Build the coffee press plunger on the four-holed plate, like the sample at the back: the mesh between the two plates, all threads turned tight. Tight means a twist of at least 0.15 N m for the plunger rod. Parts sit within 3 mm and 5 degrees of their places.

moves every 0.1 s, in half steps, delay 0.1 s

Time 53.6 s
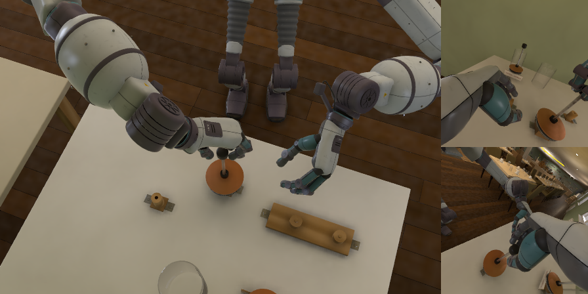C566 R492738356501600499596500527033t521531653i534583654m509586654e404683432 L532765352426566486482500598036t521471653i530414654m506414654e661776435

R506500500501390501500
R504500498501386501500e604506434
R503500500502388504500m501499500
R504498501502392504500e594490458
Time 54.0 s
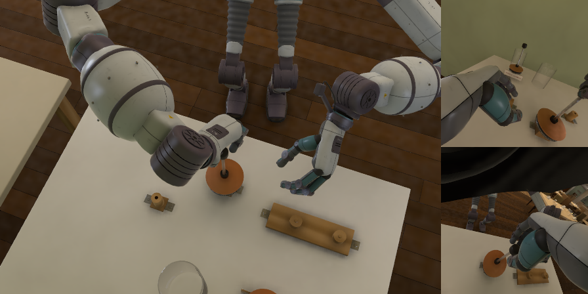C566 R492738356502600499559500581032t521532654i534583654m508585654e417687421 L532765352426566486482500598036t521471653i530414654m506414654e661776435

R504500501502398504500e592456478
R504500498499406504500e596406503
R504496501499410504500e593392519
R503494503499404504500e576410522
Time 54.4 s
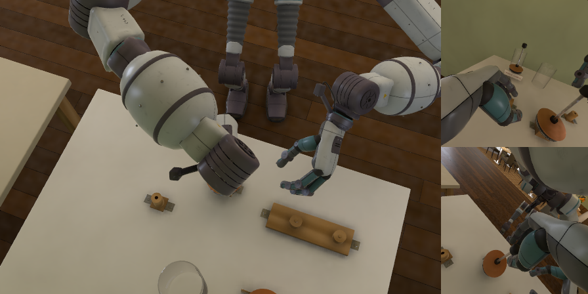C566 R492739355502600500491500600031t521532654i534583654m510584654e435679416 L532765351426566486482500598036t521471653i530414654m506414654e661776435

R500498503499394504500e545438521
R499498499499388501500
R500500500499386501500e487466526
R499500501499386501500
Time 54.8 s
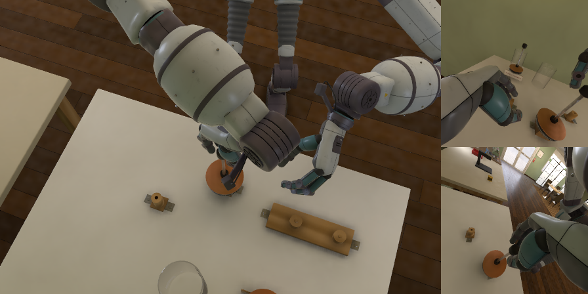C566 R493738355502600501421501561031t521532654i534583654m510584654e443664421 L532765352426566486482500598036t521471653i530414654m506414654e661776435

R502498504497386503500
R500498503499386501500
R500498503497386500500
R499500501499386499500e398516540
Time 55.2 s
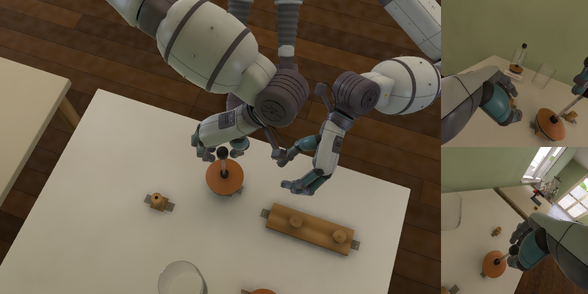C566 R493738356500600501400500496031t521532654i534583654m510584654e435662426 L532764352426566486482500598036t521471653i530414654m506414654e661776435

R500500503499386499500e377558530
R500502503500388497500e367598521
R497500500498390496500e370610526
R496500499498392496500
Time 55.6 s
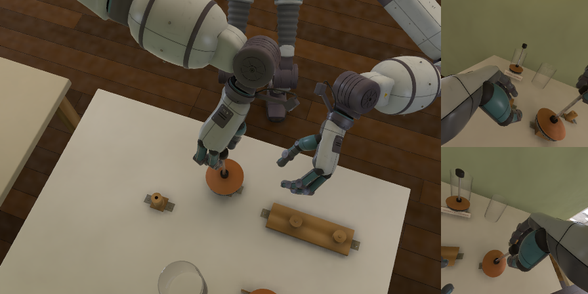C566 R493738356499600501440501420031t521532654i534583654m510584654e406677433 L532764352426566486482500598036t521471653i530414654m506414654e661776435

R499500501498392496500t500501500
R500498503497414497500t500505500i500497500m500496500
R499498501497446497500t500506500i500496500m500495500
R501500499500474497500t500506500i500496500
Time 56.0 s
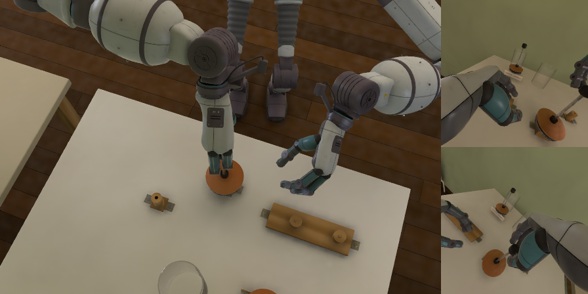C566 R492738356499600500502500400027t521534654i534582654m510582654e392688440 L532764352426566486482500598036t521471653i530414654m506414654e661776435

Rt500505500i500495500m500495500
Rt500502499i499500500m499500500
Rt501506498i499499499m499499499
Rt502510497i499497499m499497499
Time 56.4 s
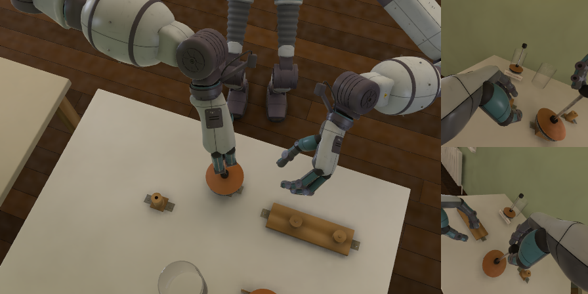C566 R493738356499600500509500400021t521537654i534579655m509579655e391689441 L532765352426566486482500598036t521471653i530414654m506414654e661776435

R500500500499506499500t502516495i499493498m500493497
R500500500499514499500t503525492i499488497m500489496
R500500500500540500500t504530489i498485495m499487494e523498477
R503500500501576501500t504529489i498485495
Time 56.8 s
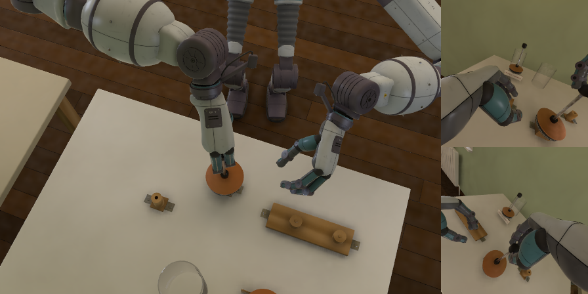C566 R492738356500600499504499400018t521540652i534579654m509578654e391689441 L532765352426566486482500598036t521471653i530414654m506414654e661776435

R504500498501604501500i497484495m499487495
R504500498500614503500t503526491m500489496e600448442
R504500498500614503500t503525491i498485495e610450443
R501500499500614506500t503524492i498486496m500490497
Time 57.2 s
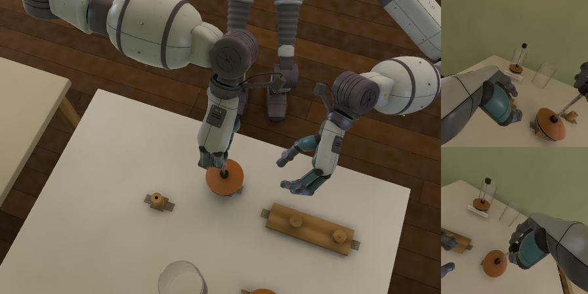C566 R493738356502600500436501423016t521541653i534579654m508576653e409681429 L532765352426566486482500598036t521471653i530414654m506414654e661776435

R501500499502614504500t503522493i498487496m500491497
R501500499502612504500t502520493i497488496m500492497e605462463
R501500499502612504500t502519494i498489497m500493497e610428485
R501498499502614504500t502517494i498490497m500494497e609424495
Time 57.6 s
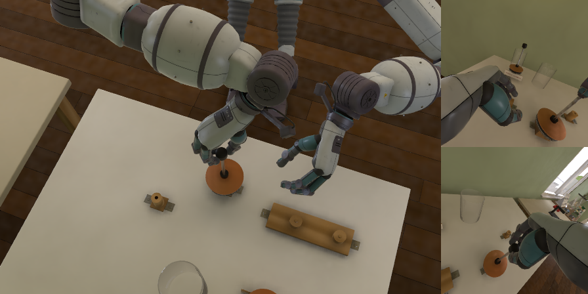C566 R493738356502600499402502482016t521540653i534579654m508576654e424678422 L532765352426566486482500598036t521471653i530414654m506414654e661776435

R499498499501614501500t502517495m500494498e593446495
R497498497501614501500t502516495e572468494
R496498496501614501500t502517495e548490492
R497498497500614500500
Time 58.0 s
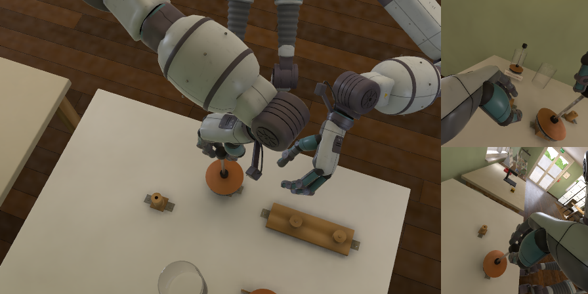C566 R493738356500600499425501566017t520540653i534579654m508577654e444666420 L532765352426566486482500598036t521471653i530414654m506414654e661776435

R499498499500614500500e494516492
R497498500501614499500
R497498500501612499500e458504511
R497500500500610497500e429514517
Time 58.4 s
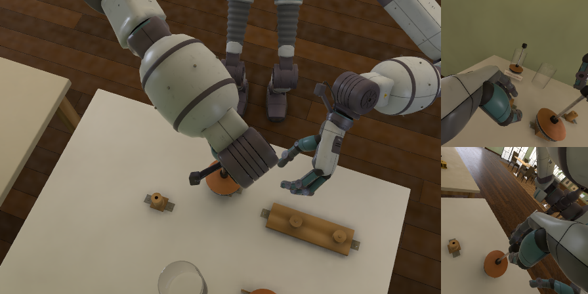C566 R493738356499600499485501599017t520540653i534579654m508577654e442668419 L532765352426566486482500598036t521471653i530414654m506414654e661776435

R499500501500610497500e392542519
R497500500500612497500e364566526
R494500500500612497500e361566539
R496498502498614496500
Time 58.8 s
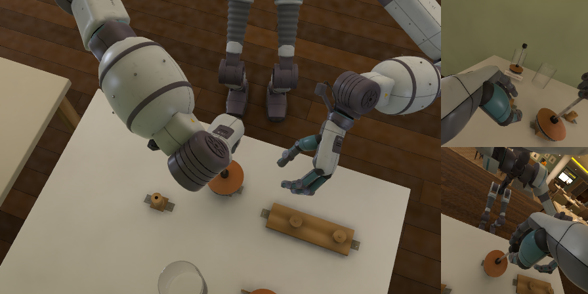C566 R493738356498600500559501581017t520540653i534579654m508577654e424674423 L532764352426566486482500598036t521471653i530414654m506414654e661776435

R497498503498614496500
R500498503497614497500
R500498503498594496500t502509498i499495499m500497499
R499498501497560495500t500501500i500500501m500499500e460478550
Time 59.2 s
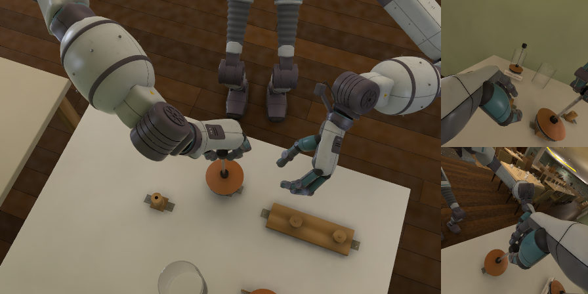C566 R492738356498600501600502505017t520540653i534579654m508577654e402671440 L532764352426566486482500598036t521471653i530414654m506414654e661776435

Rt500499500i500501500m500501500e476502521
R501500499497498497500e486522498
R501500499499464499500t500500499i500501499m500501499e503540470
R500500500500426500500t500499500i500501500m500501500
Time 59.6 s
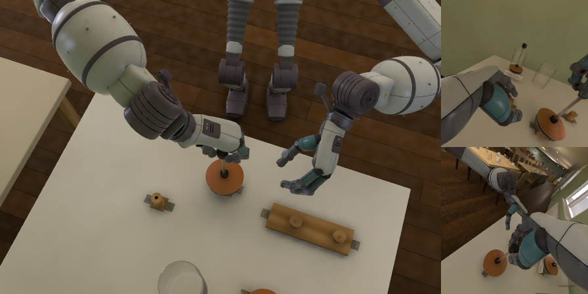C566 R492738356500600500599500490021t520538653i534580655m508578654e399672443 L532765352426566486482500598036t521471653i530414654m506414654e661776435

R501502499501398501500t500496500i500505500m500505500
R503502497501388501500t500495500i500504500m500505500
R505502497501386501500t500497500i500502500e595530421
R504500498501386501500t501498500i500499500m500501500e605510430
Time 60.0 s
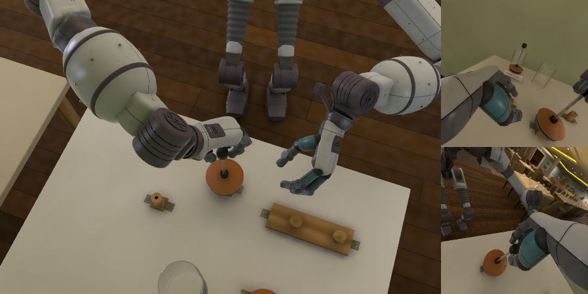C566 R492738356500600499587500550028t520535653i534584654m508582654e408683429 L532765352426566486482500598036t521471653i530414654m506414654e661776435

R504498501503386503500e606500441
R504498501502386504500m501500501
R506500500502390504500t501499500e593468473
R504500498500400506500e598418499
